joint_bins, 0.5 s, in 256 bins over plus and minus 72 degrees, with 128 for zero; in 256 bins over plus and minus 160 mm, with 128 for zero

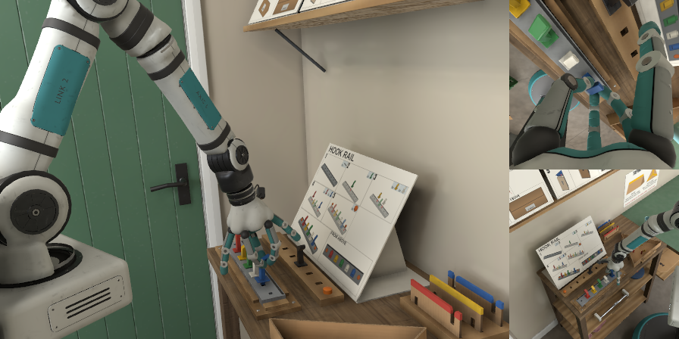R joints 7 20 128 -17 19 130, 518 -77 91, 22 -12 -97, -52 -86 -1, 13, tips 0 -14 146, 93 -30 144, 9 12 147, -8 12 146, -90 -29 145. Torso joints 774. Base. Camera -217 -756 548, 71 66 -24, 67 -74 -7

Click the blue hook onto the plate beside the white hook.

128 130 128 126 127 131 1 128 128 128 128 128 128 128 128 128 128 128 128 128 128 128 128 128 128 128
